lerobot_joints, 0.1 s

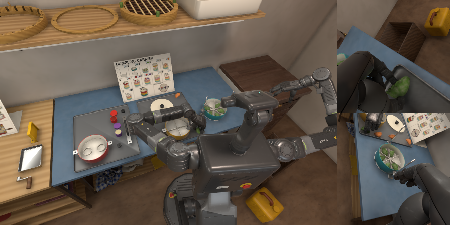R joints 122 85 -94 89 126 -96 -57, 371 -446 272, 0 0 -100, 34 94 0, 96, tips 15 -12 123, 21 106 124, 4 106 125, -13 107 122, -28 104 102. L joints 72 39 -84 118 80 -54 -26, 349 14 20, 10 -2 -99, 15 99 0, 12, tips 15 -28 124, 15 -66 125, 6 -44 71, -10 -40 64, -21 -40 57. Torso joints 261. Base. Camera -262 324 985, 62 -10 -78, -9 -99 5
{"right_j1.pos": 122.4, "right_j2.pos": 84.9, "right_j3.pos": -93.9, "right_j4.pos": 88.7, "right_j5.pos": 125.6, "right_j6.pos": -96.2, "right_j7.pos": -56.6, "right_grip.pos": 100, "right_thumb_x.pos": 15.1, "right_thumb_y.pos": -12.1, "right_thumb_z.pos": 123.1, "right_index_x.pos": 21.1, "right_index_y.pos": 105.7, "right_index_z.pos": 124.2, "right_middle_x.pos": 4.0, "right_middle_y.pos": 106.3, "right_middle_z.pos": 125.3, "right_ring_x.pos": -12.5, "right_ring_y.pos": 106.7, "right_ring_z.pos": 121.6, "right_little_x.pos": -28.1, "right_little_y.pos": 104.4, "right_little_z.pos": 102.2, "left_j1.pos": 71.6, "left_j2.pos": 38.8, "left_j3.pos": -84.4, "left_j4.pos": 117.8, "left_j5.pos": 80.3, "left_j6.pos": -53.8, "left_j7.pos": -25.6, "left_grip.pos": 13, "left_thumb_x.pos": 15.1, "left_thumb_y.pos": -27.6, "left_thumb_z.pos": 124.4, "left_index_x.pos": 15.1, "left_index_y.pos": -66.4, "left_index_z.pos": 125.2, "left_middle_x.pos": 6.2, "left_middle_y.pos": -43.8, "left_middle_z.pos": 71.2, "left_ring_x.pos": -9.5, "left_ring_y.pos": -40.4, "left_ring_z.pos": 63.5, "left_little_x.pos": -21.1, "left_little_y.pos": -39.6, "left_little_z.pos": 57.1, "t1.pos": 261.0, "forward.pos": 0.0, "left.pos": 0.0, "turn_left.pos": 0.0}

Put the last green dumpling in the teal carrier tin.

{"right_j1.pos": 122.4, "right_j2.pos": 84.9, "right_j3.pos": -93.9, "right_j4.pos": 88.7, "right_j5.pos": 125.6, "right_j6.pos": -96.2, "right_j7.pos": -56.6, "right_grip.pos": 100, "right_thumb_x.pos": 14.9, "right_thumb_y.pos": -12.0, "right_thumb_z.pos": 123.1, "right_index_x.pos": 21.1, "right_index_y.pos": 105.6, "right_index_z.pos": 124.3, "right_middle_x.pos": 3.9, "right_middle_y.pos": 106.3, "right_middle_z.pos": 125.3, "right_ring_x.pos": -12.6, "right_ring_y.pos": 106.7, "right_ring_z.pos": 121.6, "right_little_x.pos": -28.2, "right_little_y.pos": 104.3, "right_little_z.pos": 102.2, "left_j1.pos": 72.0, "left_j2.pos": 38.9, "left_j3.pos": -84.1, "left_j4.pos": 118.1, "left_j5.pos": 80.7, "left_j6.pos": -54.1, "left_j7.pos": -25.3, "left_grip.pos": 10, "left_thumb_x.pos": 15.1, "left_thumb_y.pos": -29.7, "left_thumb_z.pos": 123.8, "left_index_x.pos": 15.2, "left_index_y.pos": -63.7, "left_index_z.pos": 125.5, "left_middle_x.pos": 6.1, "left_middle_y.pos": -43.7, "left_middle_z.pos": 71.5, "left_ring_x.pos": -9.5, "left_ring_y.pos": -40.4, "left_ring_z.pos": 63.0, "left_little_x.pos": -21.0, "left_little_y.pos": -40.0, "left_little_z.pos": 56.7, "t1.pos": 261.0, "forward.pos": 0.1, "left.pos": -0.1, "turn_left.pos": 0.0}
